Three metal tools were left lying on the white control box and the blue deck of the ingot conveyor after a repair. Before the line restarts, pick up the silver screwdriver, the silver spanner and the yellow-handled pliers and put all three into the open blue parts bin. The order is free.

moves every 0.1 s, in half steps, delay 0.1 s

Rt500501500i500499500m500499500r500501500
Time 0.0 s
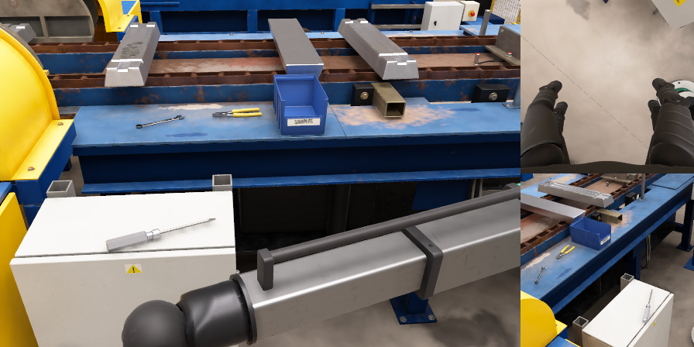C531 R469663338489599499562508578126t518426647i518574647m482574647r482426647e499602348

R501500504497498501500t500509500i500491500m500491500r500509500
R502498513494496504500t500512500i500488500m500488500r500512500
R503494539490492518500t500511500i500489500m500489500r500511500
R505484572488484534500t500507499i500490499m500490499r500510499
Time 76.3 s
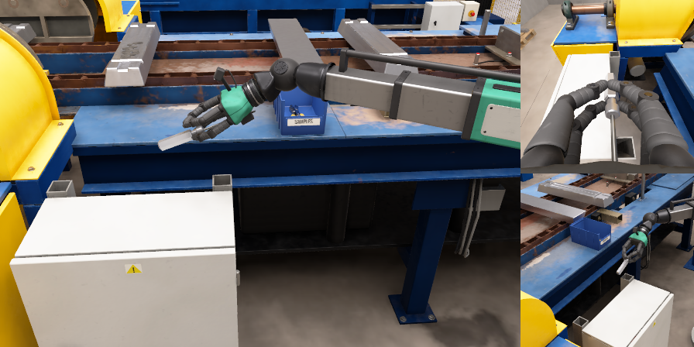C531 R467616503414551496496500600000t518495646i518508646m482521646r482493646e543585495

R547500595502522501500
R546500594502522501500
R546502594500522500500
R547500595500522500500i500496499
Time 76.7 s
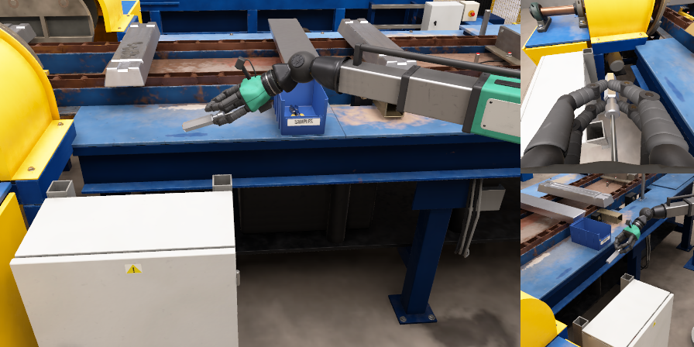C531 R478616525414551511512500599000t518495646i518508646m482521646r482493646e552585506

R547500595502522501500
R548500593500522500500
R548500593500522500500
R547500595502522501500
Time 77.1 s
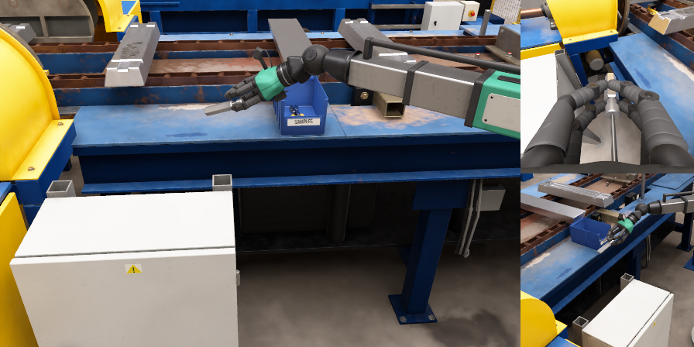C531 R488616547417551524529501596000t518495646i518508646m482521646r482493646e560585518

R547500595502522501500
R547500595500522500500
R547502595500522500500
R548500593500524500500
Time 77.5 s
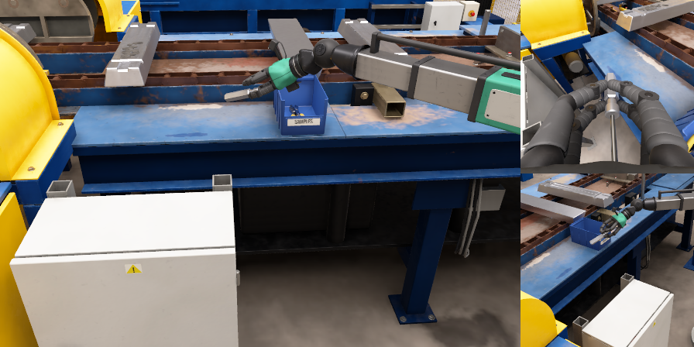C531 R499616569423551538544500590000t518495646i518508646m482521646r482493646e566585530

R548500593502524501500
R547500595502522501500
R547500595500522500500
R547500595500522500500
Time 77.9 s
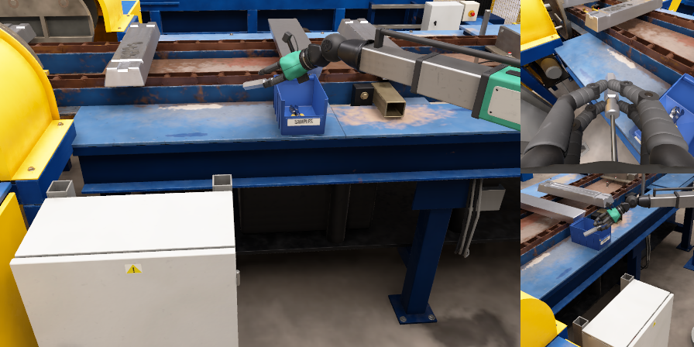C531 R510616590430550551559500581000t518495646i518508646m482521646r482493646e570585542

R548500593501522498500
R547500595501522498500
R547498595500522500500
R546500592500522500500
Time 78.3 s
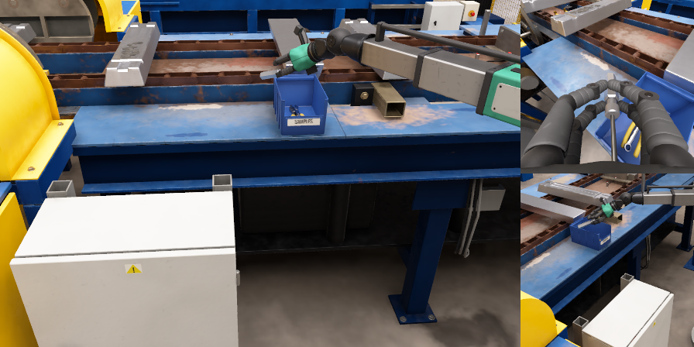C531 R521616612439551562571500570000t518495646i518508646m482521646r482493646e574585556

R541506582497520497500
R533516569494516494500
R522530548486510487500
R510542527480506485500
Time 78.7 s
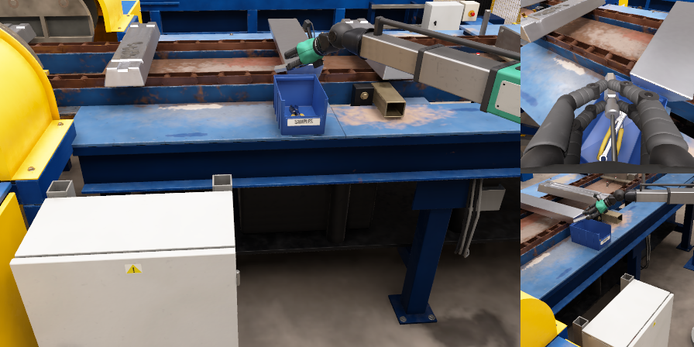C531 R529619630450555567580500560000t518495646i518508646m482521646r482493646e574585569

R502544513478504484500
R499540504480502485500
R497526501485500488500
R498512499
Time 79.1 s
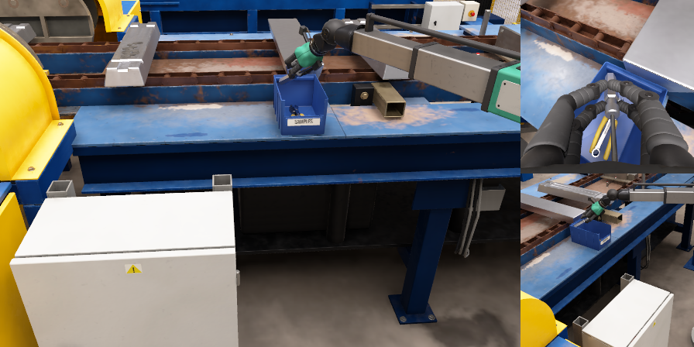C531 R530628632459570558581500558000t518495646i518508646m482521646r482493646e570585576

R500504500496500499500
hold
hold
hold
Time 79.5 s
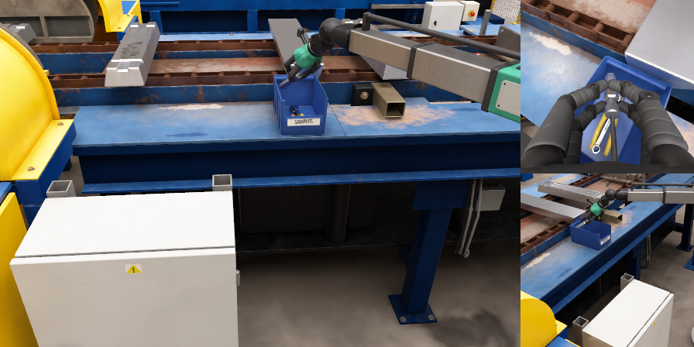C531 R530630632460572556581500558000t518495646i518508646m482521646r482493646e569585577

R500504500
R500514500e500514500
R500530500e500530500
R500544500e497540501
R500554500e496544505
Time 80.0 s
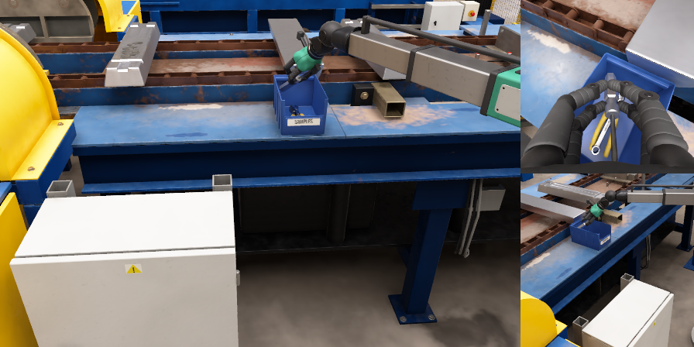C531 R530634632460572556581500558000t518495646i518508646m482521646r482493646e569591577

R500556500e496544505
R500552500e497542503
R500550500e500542500
R501548498e500542500
